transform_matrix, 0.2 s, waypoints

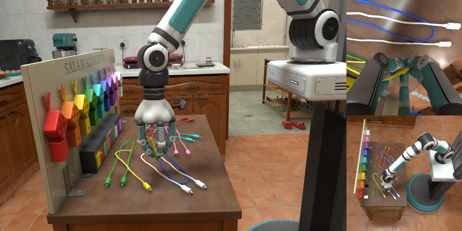R 574 234 881, 2 6 -100, 27 96 6, 11, tips 0 -12 143, 11 -5 145, 9 15 144, -6 8 144, -12 -3 143. Base. Camera 515 908 1184, 1 -96 -28, -100 0 -4
matrix: -0.963 0.268 0.019 0.574 0.268 0.962 0.059 0.234 -0.002 0.062 -0.998 0.881; gripper: 0.011; thumb: 0.000 -0.012 0.143; index: 0.011 -0.005 0.145; middle: 0.009 0.015 0.144; ring: -0.006 0.008 0.144; little: -0.012 -0.003 0.143
base: 0.000 0.000 0.000

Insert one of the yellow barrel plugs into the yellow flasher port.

matrix: -0.878 0.457 0.143 0.580 0.473 0.873 0.117 0.228 -0.071 0.171 -0.983 0.895; gripper: 0.028; thumb: 0.000 0.013 0.124; index: -0.027 0.012 0.105; middle: -0.013 -0.018 0.104; ring: 0.019 -0.024 0.105; little: 0.021 0.006 0.114
